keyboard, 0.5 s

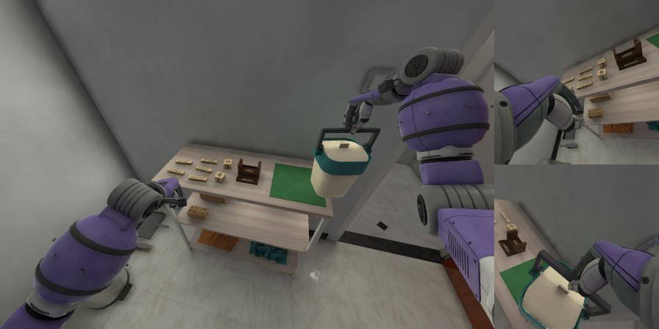R 340 263 497, -3 100 1, -18 -1 98, 9, tips 16 32 124, 20 58 126, 4 56 125, -13 53 122. L -226 452 342, 1 99 13, 17 13 -98, 13, tips 15 -33 124, 24 -61 125, 6 -61 125, -10 -40 66. Base. Head -11 40. Camera 672, 0 64 76, 100 0 0

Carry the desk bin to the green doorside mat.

R> a33 f3 w28 i1 e5 x9
